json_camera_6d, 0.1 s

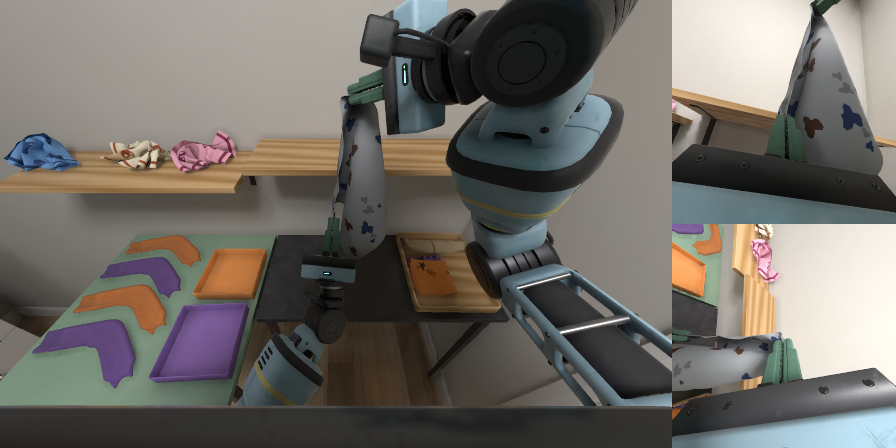R 32 -185 318, -53 -27 80, -18 -89 -42, 2. L -5 -1 493, 10 -99 10, 99 9 -8, 2. Base. Head 0 42. Camera 680, 0 -74 -67
{"right": {"position": [0.032, -0.185, 0.318], "rotation": [-0.826, 0.366, -0.429, -0.180, -0.892, -0.416], "gripper": 0.002}, "left": {"position": [-0.005, -0.001, 0.493], "rotation": [-0.072, -0.109, -0.991, 0.993, 0.088, -0.082], "gripper": 0.002}, "base": [0.000, 0.000, 0.000], "head": [0.001, 0.733]}

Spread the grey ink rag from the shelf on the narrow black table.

{"right": {"position": [0.034, -0.182, 0.322], "rotation": [-0.826, 0.367, -0.428, -0.180, -0.891, -0.416], "gripper": 0.003}, "left": {"position": [-0.008, -0.001, 0.494], "rotation": [-0.053, -0.119, -0.992, 0.992, 0.107, -0.066], "gripper": 0.003}, "base": [0.000, 0.000, 0.000], "head": [0.001, 0.733]}
